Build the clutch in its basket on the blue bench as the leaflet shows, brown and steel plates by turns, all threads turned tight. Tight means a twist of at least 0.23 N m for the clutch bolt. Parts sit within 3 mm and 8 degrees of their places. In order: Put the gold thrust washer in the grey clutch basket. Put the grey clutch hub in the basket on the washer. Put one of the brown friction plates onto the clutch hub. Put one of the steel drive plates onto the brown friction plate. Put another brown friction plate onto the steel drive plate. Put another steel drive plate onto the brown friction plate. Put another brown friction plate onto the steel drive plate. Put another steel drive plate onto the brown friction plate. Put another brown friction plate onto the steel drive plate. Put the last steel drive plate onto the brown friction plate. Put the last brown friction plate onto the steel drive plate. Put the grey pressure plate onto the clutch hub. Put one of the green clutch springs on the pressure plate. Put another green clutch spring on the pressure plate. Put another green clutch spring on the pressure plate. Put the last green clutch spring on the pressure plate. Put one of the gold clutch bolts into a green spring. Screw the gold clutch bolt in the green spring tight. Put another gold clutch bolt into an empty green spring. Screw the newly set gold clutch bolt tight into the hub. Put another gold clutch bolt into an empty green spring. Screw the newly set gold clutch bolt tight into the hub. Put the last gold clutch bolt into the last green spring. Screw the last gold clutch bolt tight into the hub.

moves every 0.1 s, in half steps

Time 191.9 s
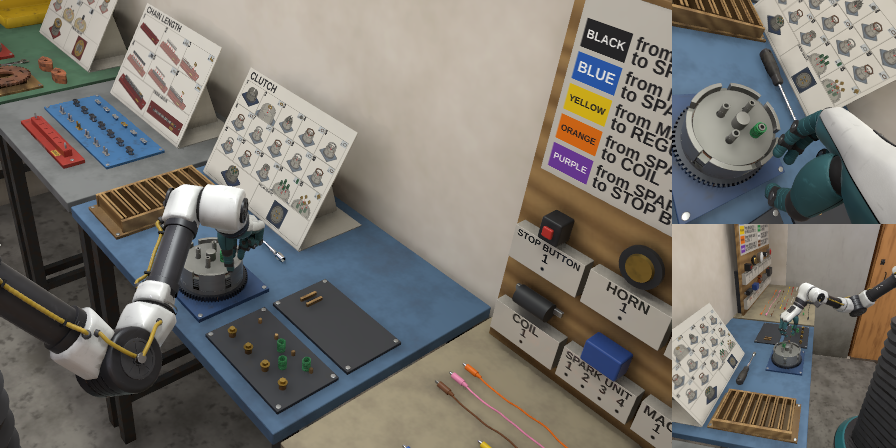C534 R466720532499600501518499598028t515525624i524568626m507568625r490541565l478540559e435694436

R556524415500514500500r500499501l501499501
R560530420500514500500
R563532419498514499500
R563534419498514499500
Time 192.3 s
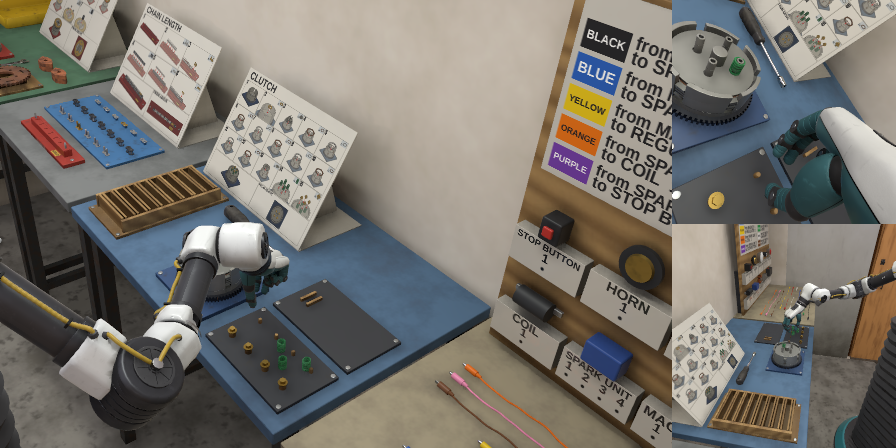C534 R479726514499600501528499596028t515525624i524568626m507568625r490540566l479539560e448677414

R561532423498512499500
R549524438498510499500
R533514459
R515504481500504500500
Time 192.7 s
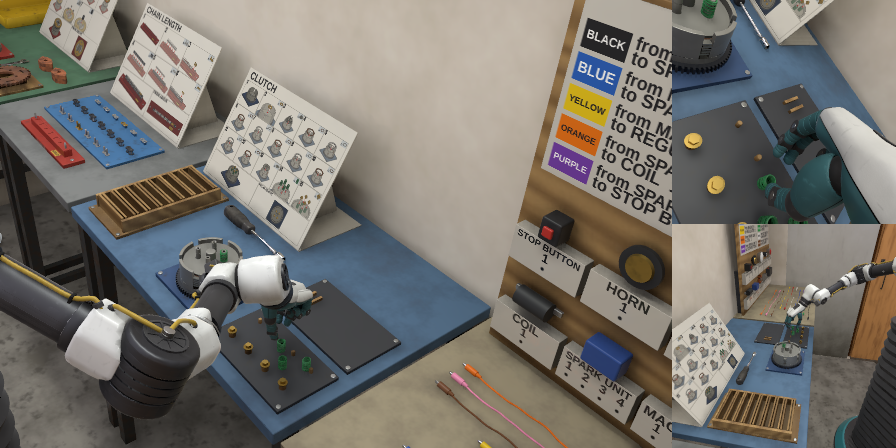C534 R490732501500600500534500594028t515525624i524568626m507568625r490540566l479539560e455660406

hold
hold
hold
R498508499
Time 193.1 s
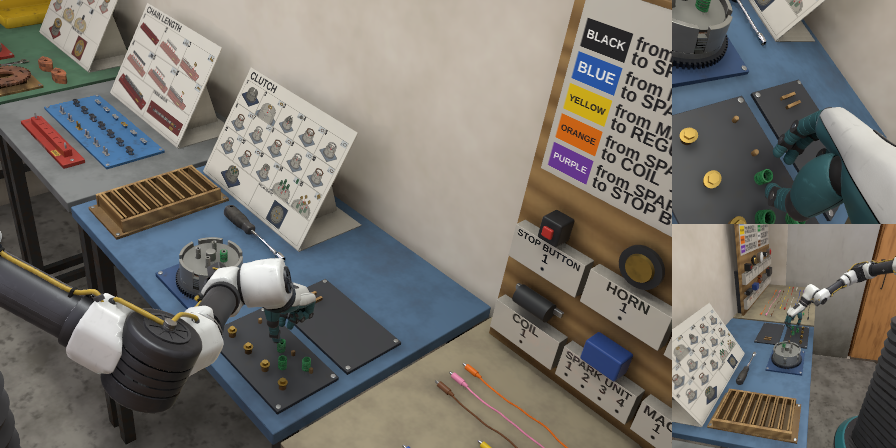C534 R491732500500600500535500594028t515525624i524568626m507568625r490540566l479539560e455658406

R498520499498500499500
R498528499
R497530501t500504500i500496500m500496500
R497526501i500497499m500497499r500500499
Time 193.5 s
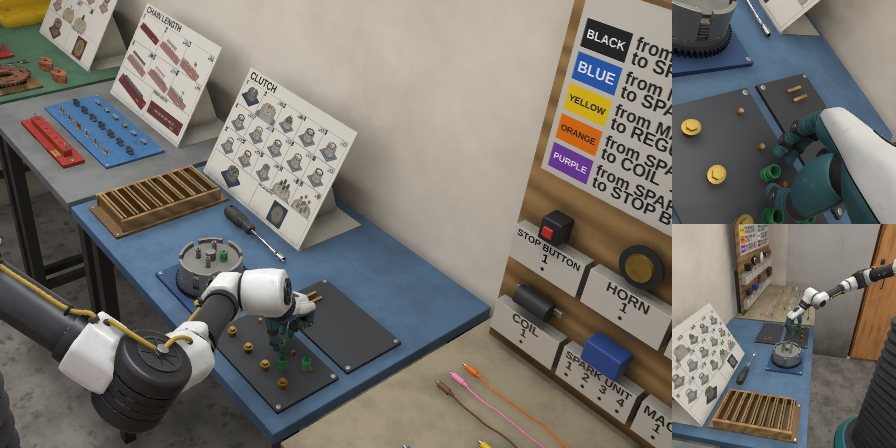C534 R491738500500600500535500594027t515526624i524567626m507568625r490540566l479539560e451669406

R496518502i500497500m500497500r499500500
Rt500503500i500498500m500498500
Rt500499500i500501500m500501500
Rt500504499i500498499m500498499r500500499l500500499
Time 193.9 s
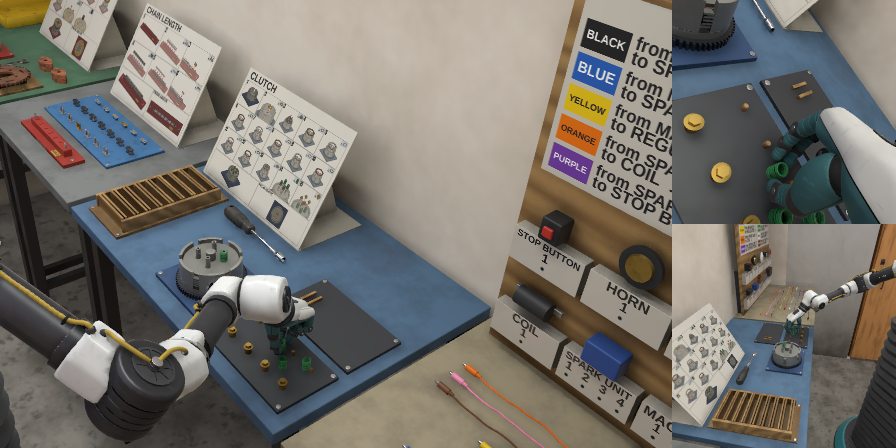C534 R491741500500600500535500594021t515529624i524565625m507565625r490540566l479539560e449673407

Rt500504500i500495500m500495500r501500500l500501500
Ri500497500m500496500
R497498501500498500500t500502501i500497501m500496501r500500501l500500501
Rt500503500i500496500m500495500
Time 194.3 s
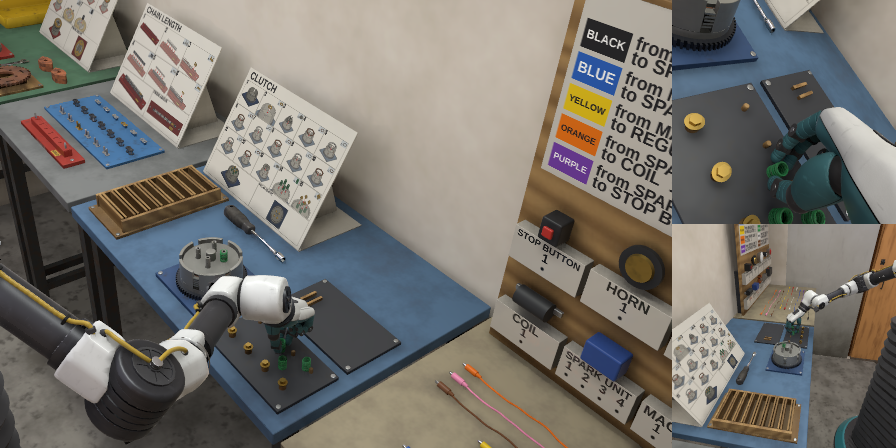C534 R491741500500600500534500594012t515533625i524560626m507560626r490540566l478539560e449673407

Rt500504500i500495500
Rt500501500i500494500m500499500
R498496499t500505499i499498499m500498499r500500499l501500499
Rt501509497i499497498m499496498r500500497l501500497
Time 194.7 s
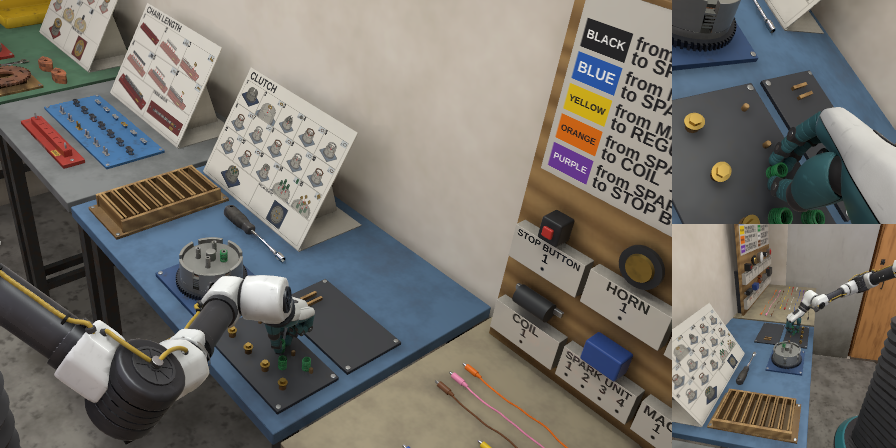C534 R491741500500600500534500594009t515534625i524558626m507558626r490540566l479539559e449673407

Ri499498498
Rt501507498m500497499r500500497l501500497
Rr500500497l501500497
Rr500500497
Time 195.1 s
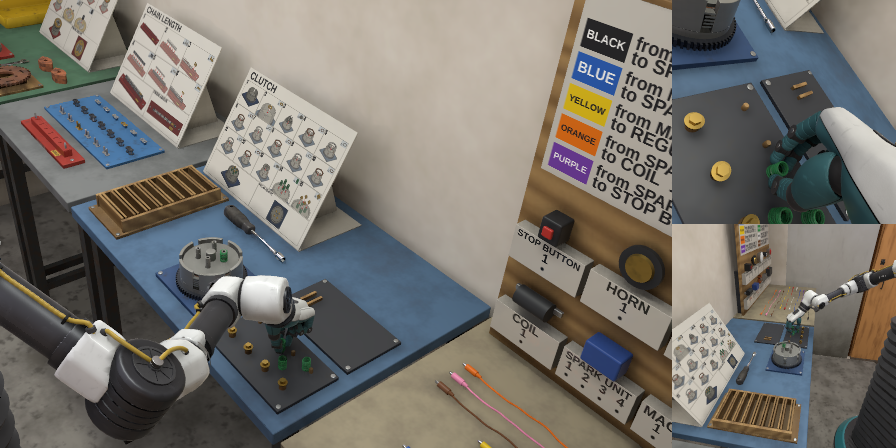C534 R491741500500600500534500594008t515535624i524559625m507558626r490540562l479539555e449672407

Rm500497498l500501498
Rr500501498
Rl500501499
R499496502l500501498
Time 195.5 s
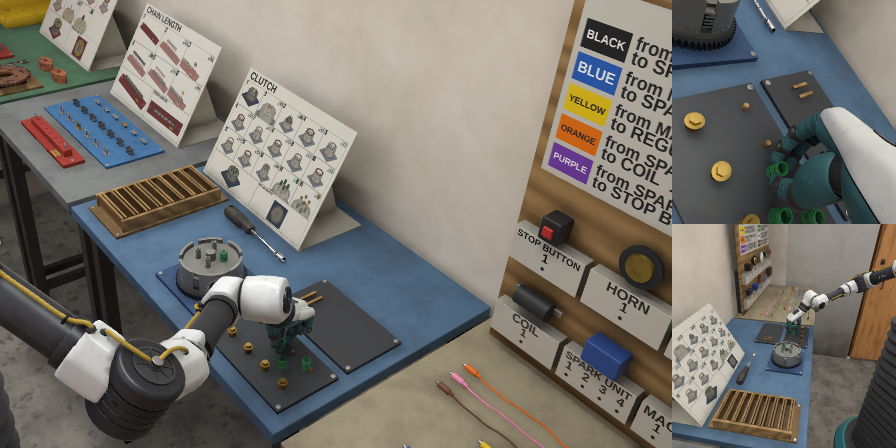C534 R491741500500600500534500594008t515535624i524559625m507558625r490540559l479540554e449672407

Ri499496499r500501499
Rt501507498r500501499
Rr500501499
Rr499501499
Rr499501499
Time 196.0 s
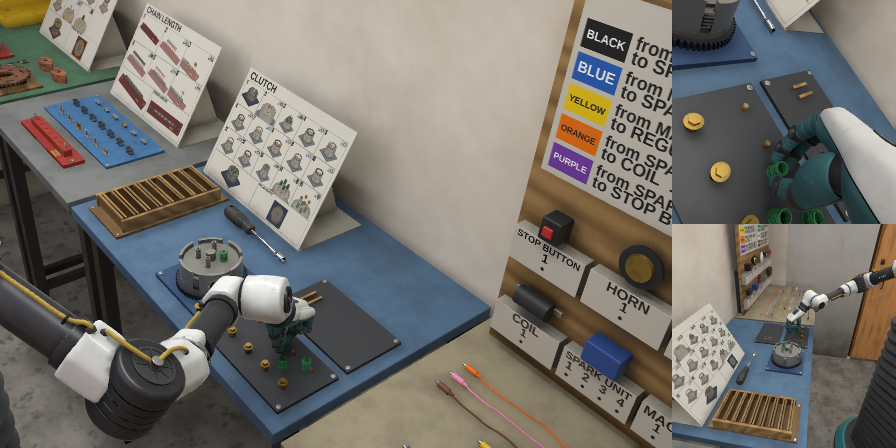C534 R491741500500600500534500594008t515535624i524559625m507558625r490542558l479541552e449673407

R497482501m500496499r500501498l500501499
R496464502t501508498
R489450510499500497500r500501499
R479448522499498497500i499495498
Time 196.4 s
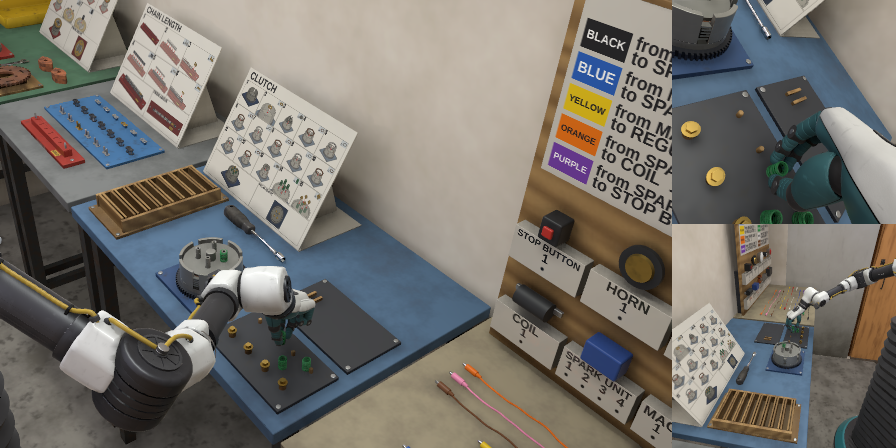C534 R490735501501600500534500594008t515535624i524559625m507558625r490542556l478542551e452666406

R462454545499494494500
R445460567496492491500
R433464579496490491500
R432464580496488491500
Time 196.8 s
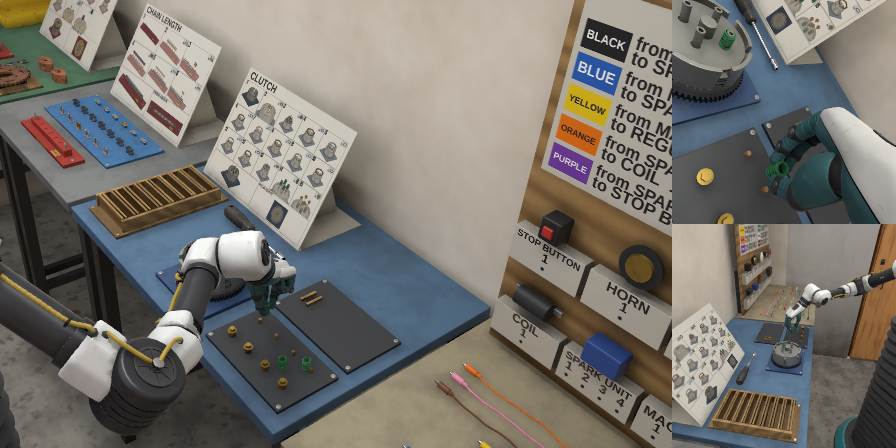C534 R481726513506600498529500596008t515535624i524558625m507558625r490543557l478542551e446679414

R432466580498488489500
R433466579496490488500
R430470576496490488500
R425474573498490489500
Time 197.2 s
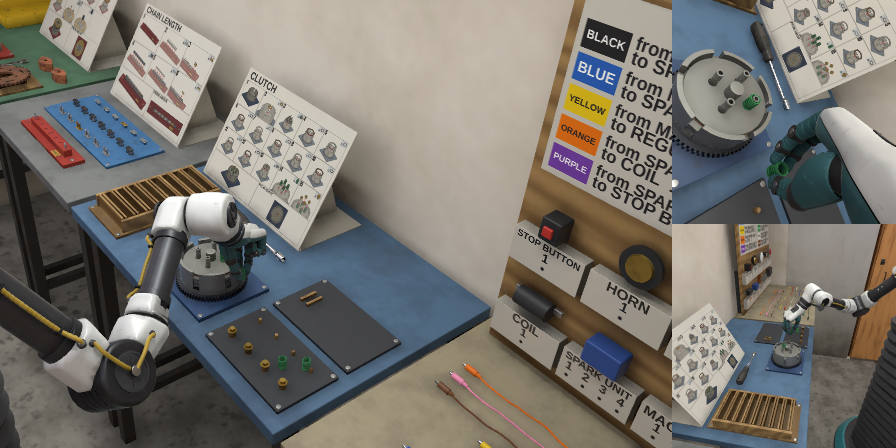C534 R467720529514599497522500598008t515535624i524558625m507558625r490543557l478542551e430698437

R421482568498490489500
R419486567498490489500
R418488566498490489500
R422490559499490490500
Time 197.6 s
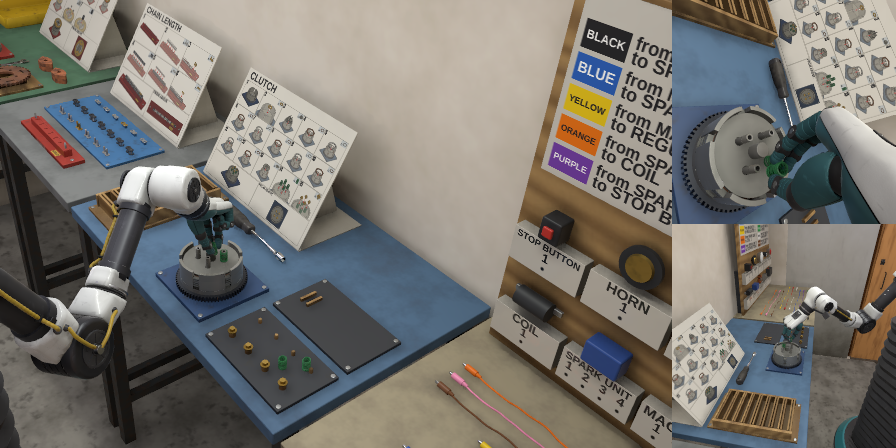C534 R451717544522597496514500599008t515535624i524558625m507558625r490543557l478542551e408705458

R443498542500492493500
R467508522500496496500
R487506509
hold
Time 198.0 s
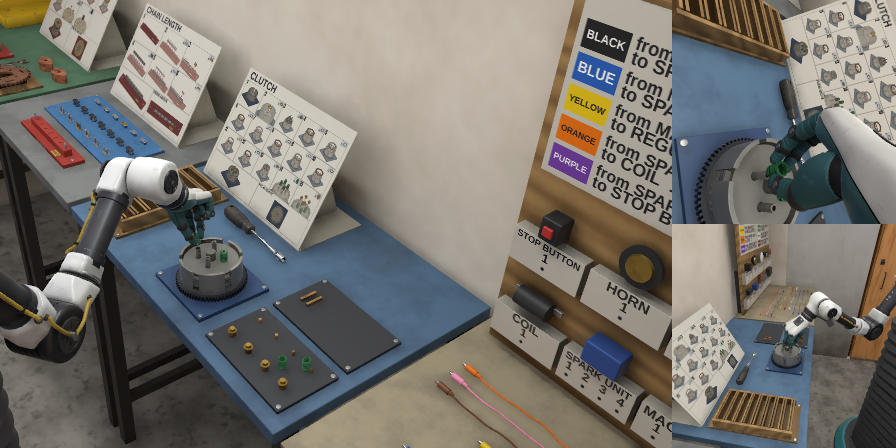C534 R443718550526597497511500599008t515535624i524558625m507558625r490543557l478542551e397706465

R498496499
hold
hold
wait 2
R497496498i499497499m499496498r500500499
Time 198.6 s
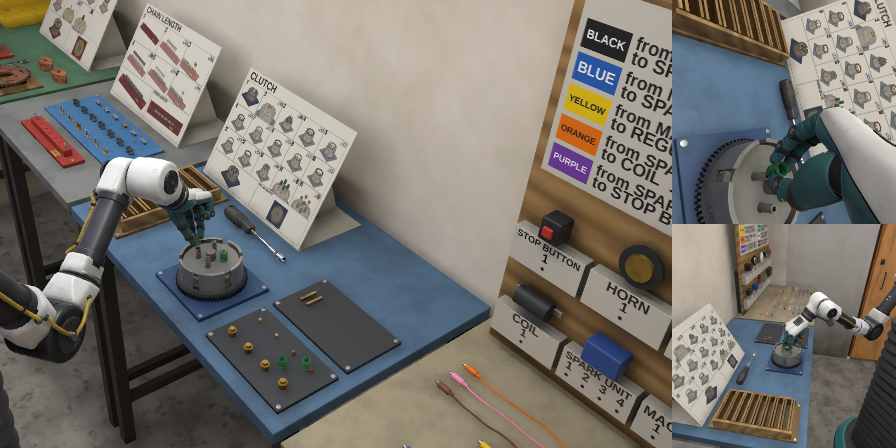C534 R443718550526597497511500599008t515535624i524558625m507558625r490543557l478542551e397706465

hold
hold
hold
R497500498497500501500
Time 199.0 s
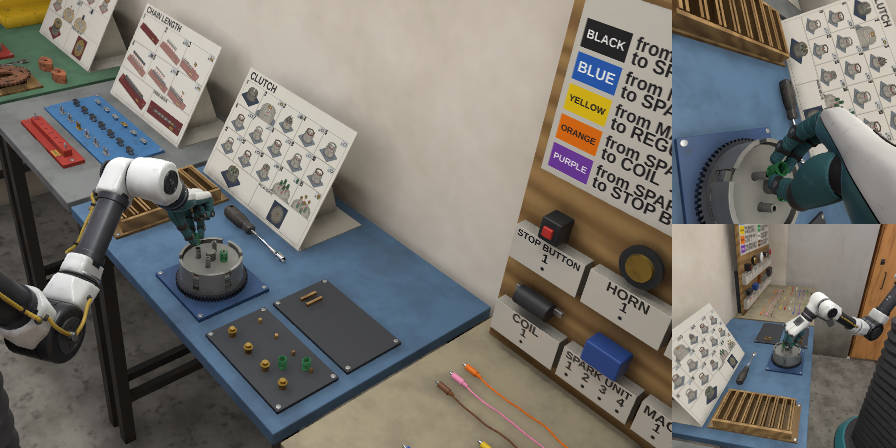C534 R443718550526597497511500599008t515535624i524559625m506557625r490543556l478542551e397706465

R497502498494500501500
R498504499494500501500
R498504499494500501500
R499504497
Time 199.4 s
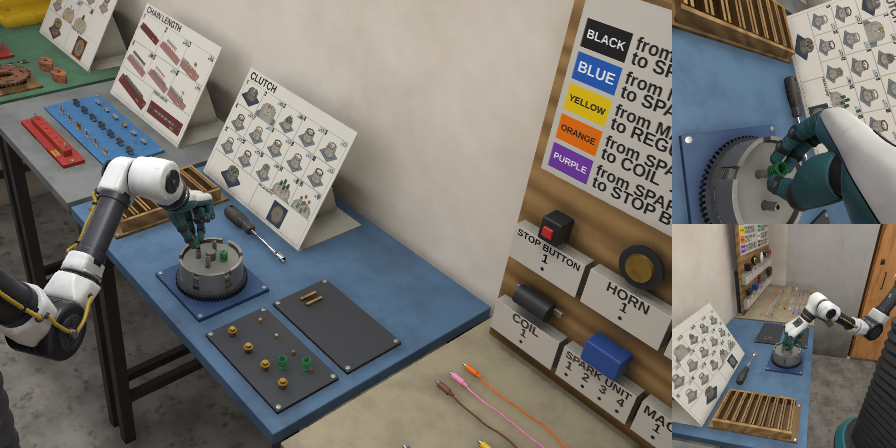C534 R443720550525597493511504599008t515535624i524559625m506557625r490543556l478542551e397705466

R497502498
R499500497
R501498498499500502500
R504496498499500509500
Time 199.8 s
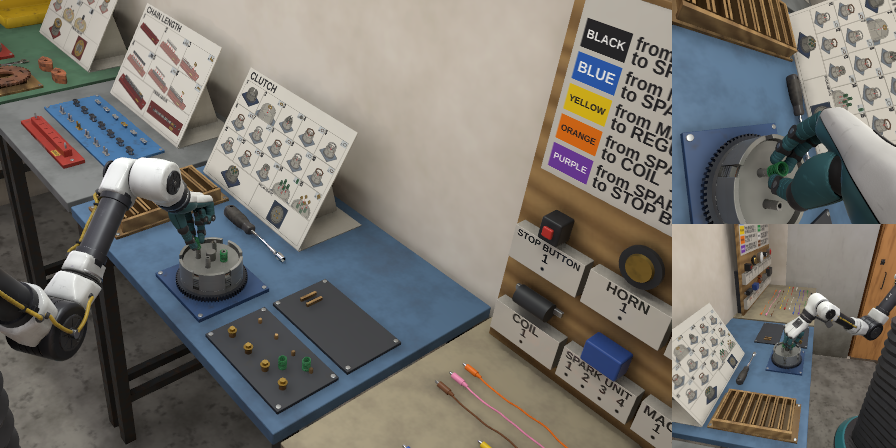C534 R443720550524597493511505599008t515535624i524559625m506557625r490543556l478542551e398705466

R506496499501500517500
R507498497503500521500
R507498497504500524500
R504500498503502525500
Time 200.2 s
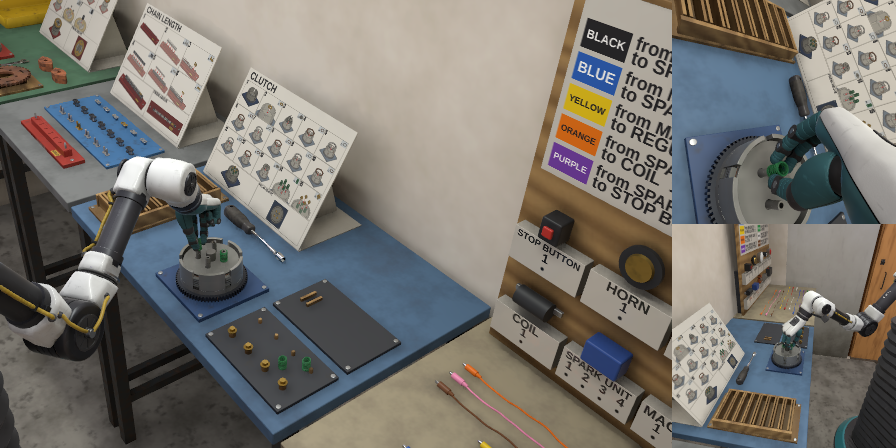C534 R444721550510599494510505599008t515535624i524559625m506557625r490543556l478542551e406704464

R503500499502502523500
R501500498502500515500
R498500499
hold
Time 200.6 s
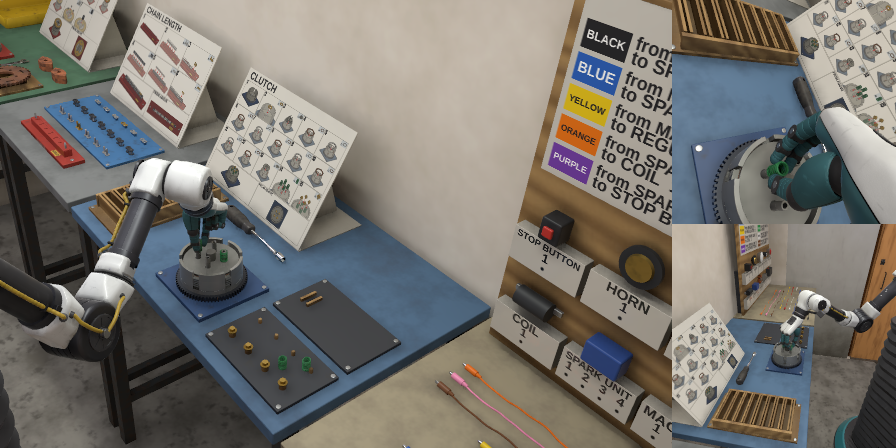C534 R445722550498600495510505599008t515535624i524559625m506557625r490543556l478542551e412702462

Rt500509497i499496499m500497499
hold
hold
R498504499
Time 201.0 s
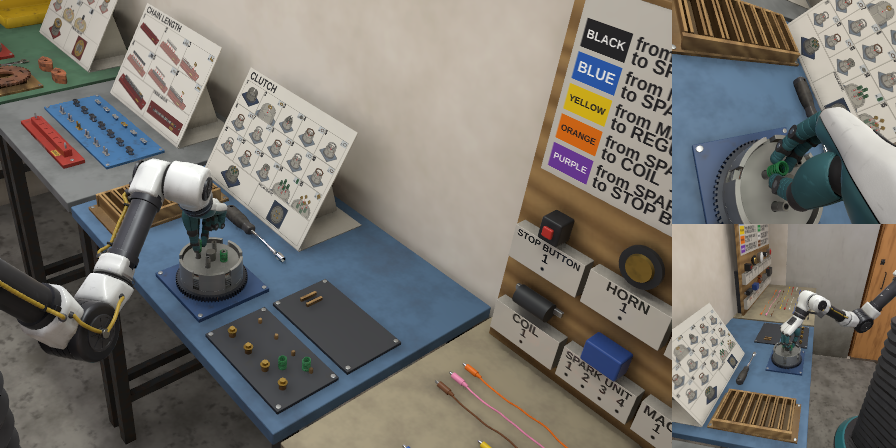C534 R444722550498600495510505599008t515536624i523559625m506558625r490543556l478542551e412702462

R498512499
R497516498
R497514498t500506498i500496499m500497499
Rt500502500i500499500m500499500
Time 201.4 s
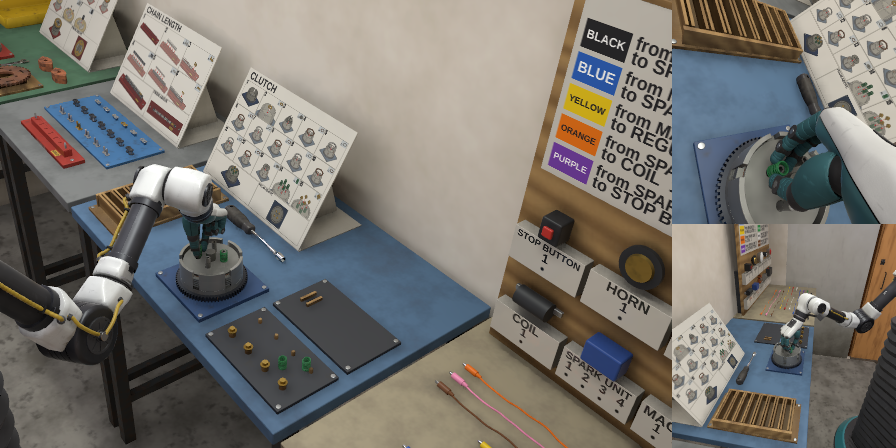C534 R444725549498600495510505599008t515536624i524559625m506558626r490543556l478542551e411703461

R498500499t500499500i500501500m500501500
Rt500497500i499504500m500503500
Rt500495500i500506500m500505500
Rt500494500i500506500m500507500r500500503l501498502
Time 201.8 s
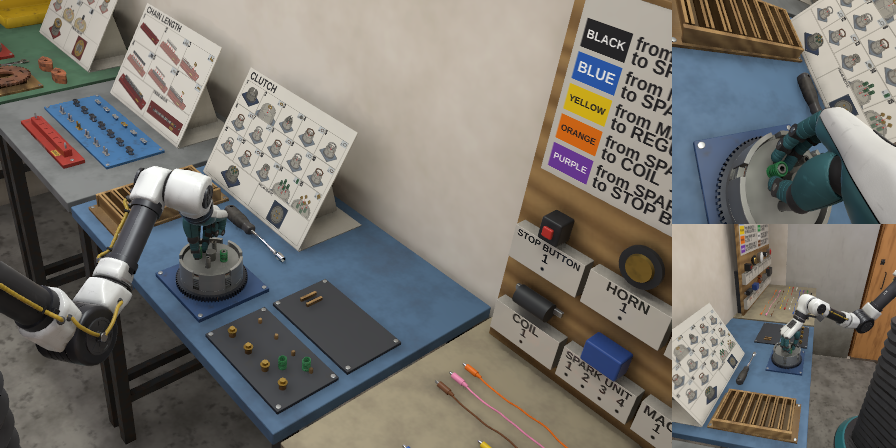C534 R444726549498600495510505599015t514532624i523563626m506561626r490543556l478542551e411703461

Ri500503500m500505500r500499504l500499503
Rt501498500r500498507l500498506
R496494500r500499504
R497480498r500501503l500500503
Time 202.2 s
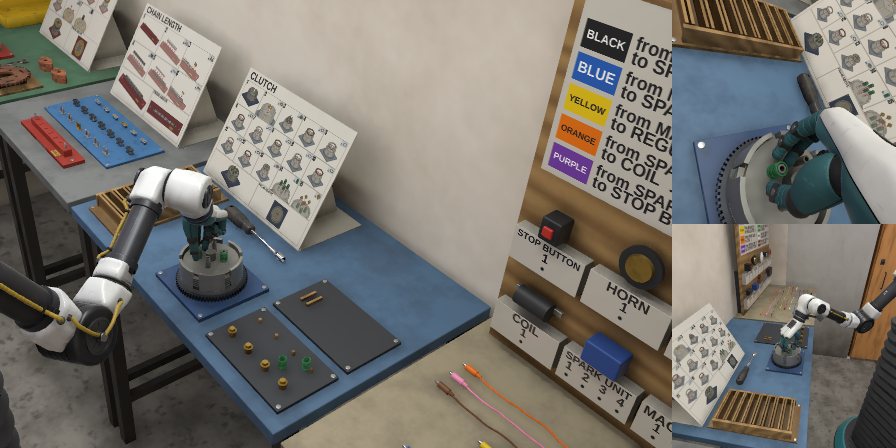C534 R444726549498600495510505599023t515528624i523566626m506566626r490541562l478540556e411703461

R500466496t500497500i500502500m500502500r500500502l500500502
R521462478501494498500r500500502
R541472455501488498500
R560482436501482498500r500499501l501500501
